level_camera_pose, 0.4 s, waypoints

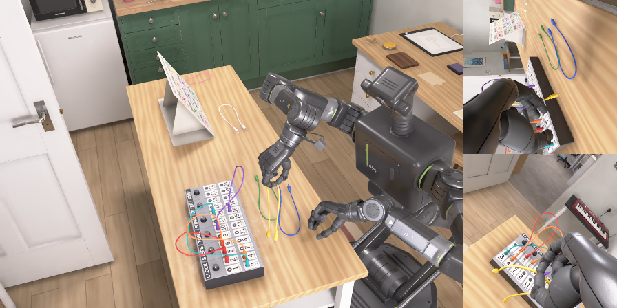R 71 905 959, 1 100 0, -88 1 -48, 0, tips 18 40 106, 19 52 108, 7 45 62, -10 43 56, -22 42 51. L 194 1067 918, -65 72 -22, 33 1 -94, 24, tips 15 -27 125, 23 -67 125, 6 -66 125, -10 -40 66, -21 -39 59. Base. Camera 1213, -4 63 78, 100 6 0
R518726490501600500412501452000t500500500i500500500m500500500r500500500l500500500 L549767480435572478533501406024t500500500i500500500m500500500r500500500l500500500 B500500500

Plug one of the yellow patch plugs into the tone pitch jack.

R516730489500600500412500452000t503520485i504481485m500499501r499499500l501500500 L538776495430569482526500403024i500499500
